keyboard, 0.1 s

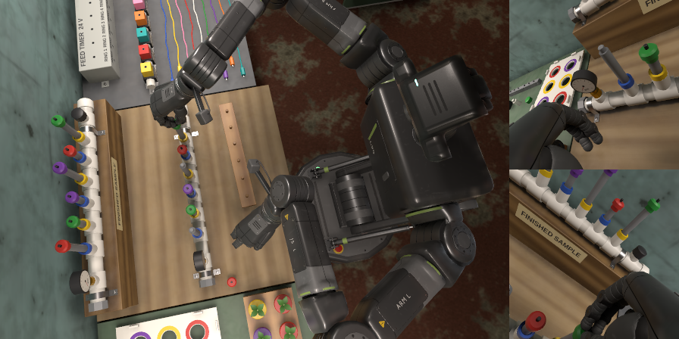R -202 801 358, -1 100 -1, -98 -2 -19, 0, tips 15 39 124, 23 52 123, 6 54 124, -10 40 66, -22 39 60. L -8 879 92, 0 100 0, 75 0 66, 40, tips 15 -19 124, 24 -74 125, 6 -75 126, -10 -40 66, -21 -39 59. Base. Camera 991, 0 96 28, 100 0 0

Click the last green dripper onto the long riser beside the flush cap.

R> f2 z7 index 0 1 0
